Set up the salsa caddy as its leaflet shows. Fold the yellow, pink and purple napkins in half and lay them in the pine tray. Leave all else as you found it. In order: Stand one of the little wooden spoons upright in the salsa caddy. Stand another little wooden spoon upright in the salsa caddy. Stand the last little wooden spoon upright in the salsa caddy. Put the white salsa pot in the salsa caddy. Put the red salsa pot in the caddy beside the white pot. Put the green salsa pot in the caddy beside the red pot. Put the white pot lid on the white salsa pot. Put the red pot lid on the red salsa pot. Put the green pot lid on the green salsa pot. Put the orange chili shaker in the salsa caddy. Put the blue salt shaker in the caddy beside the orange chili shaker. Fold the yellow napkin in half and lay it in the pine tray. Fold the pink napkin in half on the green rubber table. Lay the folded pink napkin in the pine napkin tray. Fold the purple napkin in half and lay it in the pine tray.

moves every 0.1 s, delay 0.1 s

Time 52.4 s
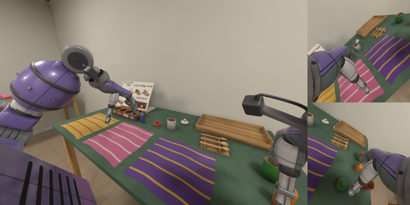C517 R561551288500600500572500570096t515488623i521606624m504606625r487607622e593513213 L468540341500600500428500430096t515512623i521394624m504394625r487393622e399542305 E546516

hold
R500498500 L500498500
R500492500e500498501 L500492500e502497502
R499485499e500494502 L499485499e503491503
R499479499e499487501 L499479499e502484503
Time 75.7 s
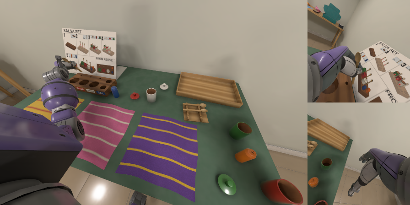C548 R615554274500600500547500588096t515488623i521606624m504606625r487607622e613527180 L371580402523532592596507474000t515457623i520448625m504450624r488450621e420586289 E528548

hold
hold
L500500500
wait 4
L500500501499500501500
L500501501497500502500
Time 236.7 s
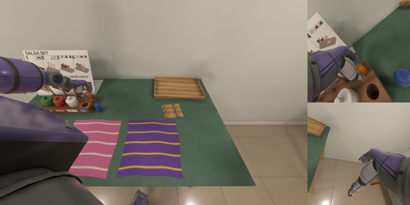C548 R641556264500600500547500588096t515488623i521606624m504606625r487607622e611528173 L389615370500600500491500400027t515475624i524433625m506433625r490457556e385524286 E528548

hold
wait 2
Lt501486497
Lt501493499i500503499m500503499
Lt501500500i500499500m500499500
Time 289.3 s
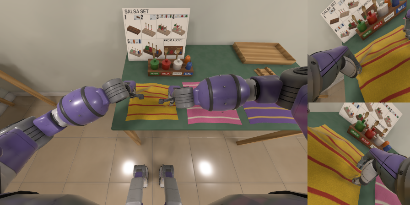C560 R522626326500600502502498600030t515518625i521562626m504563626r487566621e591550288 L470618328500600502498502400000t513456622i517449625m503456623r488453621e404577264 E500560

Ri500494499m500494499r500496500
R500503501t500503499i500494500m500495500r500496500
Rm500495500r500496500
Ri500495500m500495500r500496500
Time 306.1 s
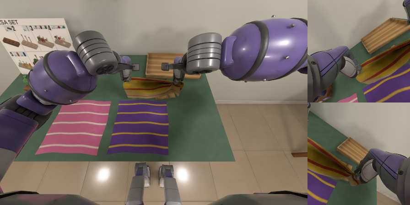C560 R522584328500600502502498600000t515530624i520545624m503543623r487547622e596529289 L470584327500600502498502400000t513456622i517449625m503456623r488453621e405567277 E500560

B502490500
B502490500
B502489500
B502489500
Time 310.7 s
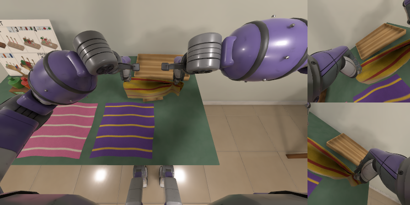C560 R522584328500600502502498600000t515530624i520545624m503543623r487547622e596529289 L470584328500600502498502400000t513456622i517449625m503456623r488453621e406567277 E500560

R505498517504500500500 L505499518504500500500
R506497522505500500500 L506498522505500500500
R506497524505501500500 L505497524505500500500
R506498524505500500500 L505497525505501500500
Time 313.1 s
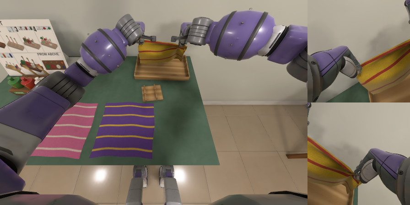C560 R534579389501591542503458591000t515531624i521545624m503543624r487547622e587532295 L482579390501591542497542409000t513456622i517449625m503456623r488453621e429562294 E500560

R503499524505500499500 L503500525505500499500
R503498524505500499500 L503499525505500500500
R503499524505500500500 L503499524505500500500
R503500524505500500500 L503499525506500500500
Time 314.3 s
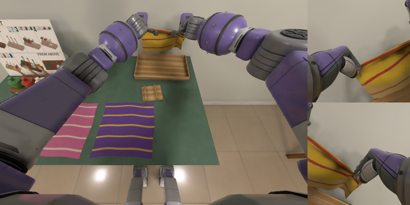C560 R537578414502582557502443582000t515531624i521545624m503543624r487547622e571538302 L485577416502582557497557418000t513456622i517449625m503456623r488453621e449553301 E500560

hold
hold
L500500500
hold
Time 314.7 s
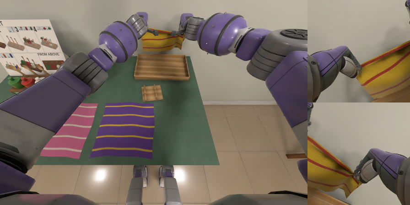C560 R537578414502582557502443582000t515531624i521545624m503543624r487547622e571538302 L485577416502582557497557418000t513456622i517449625m503456623r488453621e449553301 E500560

hold
hold
hold
hold
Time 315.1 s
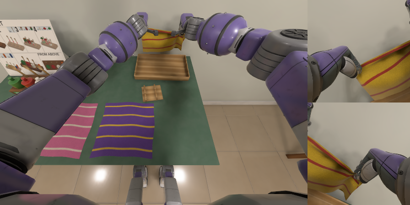C560 R537578414502582557502443582000t515531624i521545624m503543624r487547622e571538302 L485577416502582557497557418000t513456622i517449625m503456623r488453621e449553301 E500560

hold
hold
hold
hold
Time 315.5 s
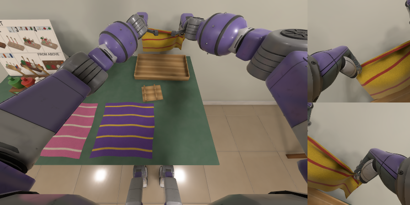C560 R537578414502582557502443582000t515531624i521545624m503543624r487547622e571538302 L485577416502582557497557418000t513456622i517449625m503456623r488453621e449553301 E500560

hold
hold
hold
hold
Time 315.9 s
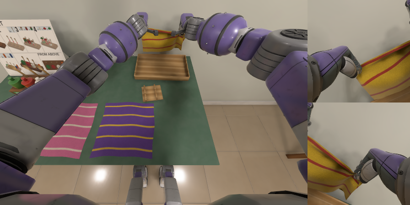C560 R537578414502582557502443582000t515531624i521545624m503543624r487547622e571538302 L485577416502582557497557418000t513456622i517449625m503456623r488453621e449553301 E500560

hold
hold
hold
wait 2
R500506501e500515499 L500506500e502507500
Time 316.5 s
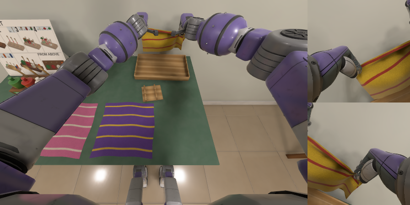C560 R537578414502582557502443582000t515531624i521545624m503543624r487547622e571538302 L485577416502582557497557418000t513456622i517449625m503456623r488453621e449553301 E500560

R499517500499500500500e501540498 L500516500499500500500e505524499
R500527500e501558497 L501527500e507539499
R501526501e498562496 L501527500e507544498
R501523500e493560495 L500523500e509542498
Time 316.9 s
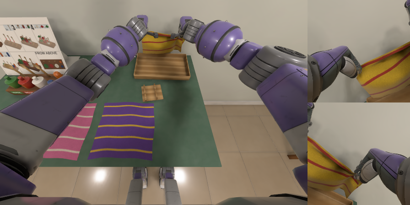C560 R536580412502583556502444583000t515531624i521545624m503543624r487547622e570553298 L485580413502583556497556417000t513456622i517449625m503456623r488453621e451561298 E500560

R501518500e491552496 L499518500e509536498
R501511501e489544497 L499511501e509531499
Re487537498 L500504500501499500500e509525500
R500498500502501500500 L500498500e507513499
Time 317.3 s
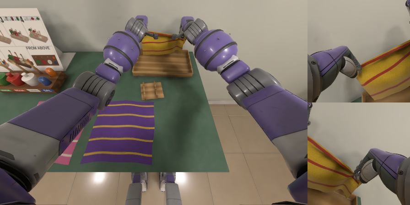C560 R537577408501583556502444583000t515531624i521545624m503543624r487547622e566563293 L485577410502583556497556417000t513456622i517449625m503456623r488453621e455565294 E500560

Re494508498 L501497500501500500500e505503499
hold
hold
hold
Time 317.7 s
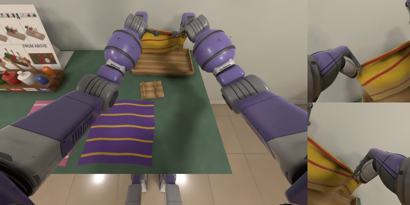C560 R537575408502582558503442582000t515531624i521545624m503543624r487547622e565563292 L485575410502582557498557418000t513456622i517449625m503456623r488453621e456564293 E500560

hold
hold
R500504499 L499503498
R500507497 L499505496e494505498
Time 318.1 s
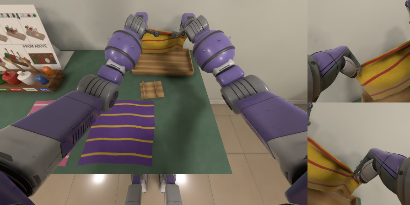C560 R537575408502582558503442582000t515531624i521545624m503543624r487547622e564564292 L485575410502582557498557418000t513456622i517449625m503456623r488453621e456565293 E500560

R501509496 L499508495500500501500e492506497
R501510495 L500510493e493508496
R500511494499499500500 L500511491e494510494
R500512493 L499510491
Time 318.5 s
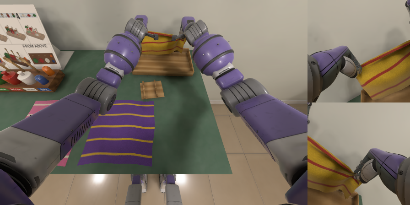C560 R537579406502582557503443582000t515531624i521545624m503543624r487547622e566566290 L485579407502582557497557418000t513456622i517449625m503456623r488453621e453568291 E500560

R500511492 L500509491
R500511491 L500510491499500500500
R501510491 L500510491
R501509491 L500508491
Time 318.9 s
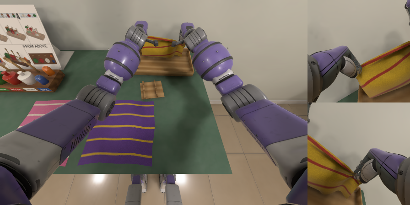C560 R537584403501582557502443582000t515531624i521545624m503543624r487547622e567569288 L485582403501582557497557418000t513456622i517449625m503456623r488453621e452572289 E500560

R500510490499500500500 L500509490
R500510490 L499509490
R500509490 L499510491499500500500
R501509490 L500509491e492507495
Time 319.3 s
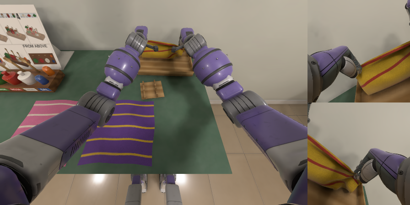C560 R537588399501583556502444583000t515531624i521545624m503543624r487547622e569573284 L485586399501582557497557418000t513456622i517449625m503456623r488453621e451576285 E500560

R501508490499500500500 L500509490e490506495
R501509490 L499508490499500500500e491505495
R500508490499500500500 L499508491e491504496
R500509489 L500509490498500500500e491504496
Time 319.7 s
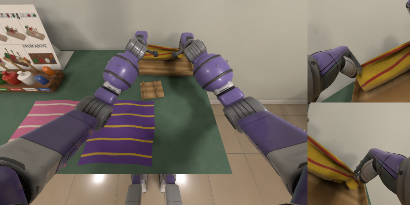C560 R537591394501583556502444583000t515531624i521545624m503543624r487547622e570576281 L484590395501583556497556417000t513456622i517449625m503456623r488453621e448579283 E500560

R501508490498500500500 L500508490498500500500e491504496
R501508490 L500508490498500500500e492503496
R500508489498500500500 L499509490498500500500
R500507489498500500500 L499508491
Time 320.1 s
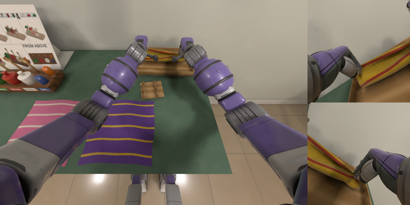C560 R537595389501584554502446584000t515531624i521545624m503543624r487547622e573579277 L484594390501584554497554416000t514456622i517449625m503456623r488453621e443581280 E500560

R501508489498500500500 L500508491498500500500
R501507489498500500500 L500508490
R501508489498500500500 L500508490498500500500e494505495
R501507490498500500500 L499508490e491502496
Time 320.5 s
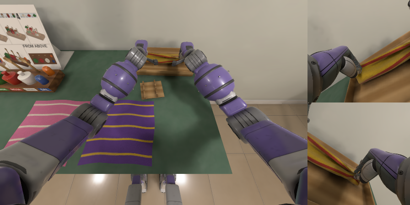C560 R538598385501586551502449586000t515531624i521545624m503543624r487547622e574580274 L484597386501585552497552415000t514456622i517449625m503456623r488453621e443583278 E500560

R500506492 L499506493499500500500e492500498
R500504494499500500500 L499504495499500500500e493499499
Le496499501
hold
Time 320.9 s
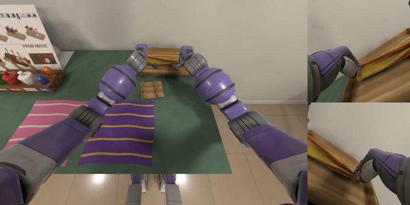C560 R538601381501587550502450587000t515531624i521545624m503543624r487547622e575582272 L484600383501586550497550414000t514456622i517449625m503456623r488453621e439583277 E500560

L500501500
hold
hold
hold
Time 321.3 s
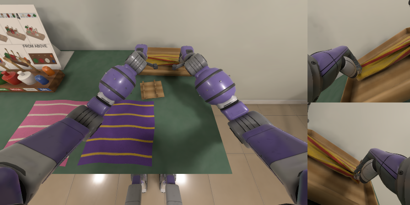C560 R538601381501587549502451587000t515531624i521545624m503543624r487547622e575582272 L484600383501586550497550414000t514456622i517449625m503456623r488453621e439583277 E500560

R500501499499500500500 L500501499499500500500
R500502498498500500500 L500502498498500500500
R500503497497500500500 L500503496497500500500
R500504496497500500500 L500504496496500501500
R500504495497500500500 L500505495496500500500
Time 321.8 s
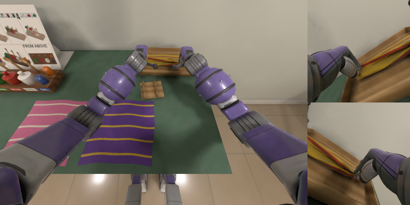C560 R538602380501588547502453588000t515531624i521545624m503543624r487547622e576582272 L484601382501588548497548412000t514456622i517449625m503456623r488453621e439583277 E500560

R500504495496501500500 L501504496496500500500
R500503497 L501504496497500500500
R500501498498500500500 L500502498498500500500
R500501499 L500502499
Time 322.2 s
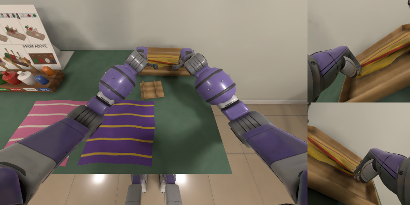C560 R538603378502590543503457590000t515531624i521545624m503543624r487547622e576582272 L485603380501590543497543410000t513456622i517449625m503456623r488453621e439583277 E500560

L500500500
hold
hold
Rt503525491i499489494m501498498r500502500 Lt504483492i502513494m501502498r500498501
Rt501513496i500504500m500508501r499511501 Lt503498498i503501498m500492501r499491501
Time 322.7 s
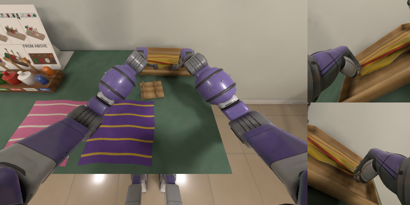C560 R538603378502591542503458591000t515531624i520545624m503544624r487547621e576581272 L484603380501591542497542409000t514456622i517449625m503456623r488452621e439583277 E500560

Rt500498500i501519502m500524503r500516501 Lt502515502i503486500m500476504r499479502
Rt500491500i501519501m500520501r500517500 Lt501521503i502482501m499475503r500484500
Rt500486502i501521501m501515500r501510499 Li501484501m501486500r501491499
Rt500492501i500511500m501508500r500509499 Lm501493499r501493499
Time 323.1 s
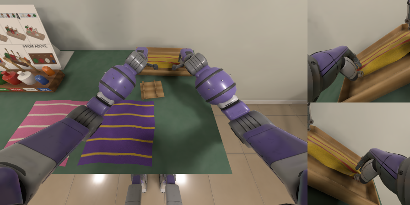C560 R538603378502591542503458591021t515528624i521563625m503565625r487564622e576581272 L484603380501591542497542409023t515471624i520434625m503433626r487435622e439583277 E500560

Ri500505500r500506500
hold
Ri500499500
hold
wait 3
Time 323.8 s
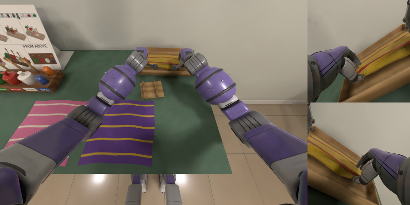C560 R538603378501591542503458591033t515523624i521570625m504571626r487571622e576581272 L484603380501591542497542409033t515477624i521430625m504429625r488429622e439583277 E500560

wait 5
R500498499 L500498499499500500500
R500496499499500500500 L500496499
R500494498 L500494499499500500500
R500492498498500500500 L500493498498500500500
R500491498498500500500 L500492498498500500500
